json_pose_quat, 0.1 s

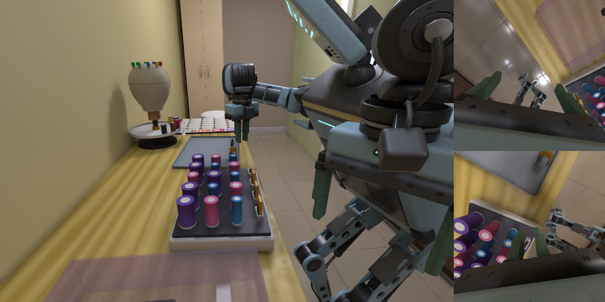R 379 -217 154, 0 0 -100, -93 -38 0, 21. L 404 331 219, 0 0 -100, 47 -88 0, 110. Base. Camera 619 498 414, -23 -90 -38, -97 26 -2
{"right": {"position": [0.379, -0.217, 0.154], "rotation": [0.001, -0.829, 0.559, -0.001], "gripper": 0.021}, "left": {"position": [0.404, 0.331, 0.219], "rotation": [0.000, 0.970, 0.245, 0.002], "gripper": 0.110}, "base": [0.000, 0.000, 0.000]}

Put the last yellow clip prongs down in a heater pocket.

{"right": {"position": [0.376, -0.248, 0.150], "rotation": [0.000, -0.868, 0.496, -0.001]}}
